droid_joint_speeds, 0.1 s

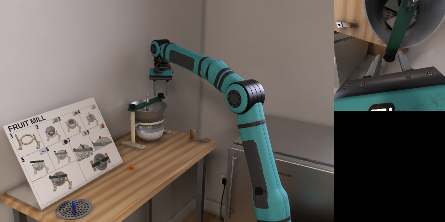R joints 44 17 66 0 98 38, 603 -526 205, 0 1 -100, 99 13 0, 45. Camera 319 1207 689, 14 -94 -31, -99 -15 1

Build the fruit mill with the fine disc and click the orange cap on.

[0.00, -0.02, -0.06, -0.03, 0.06, -0.37, 0.59]
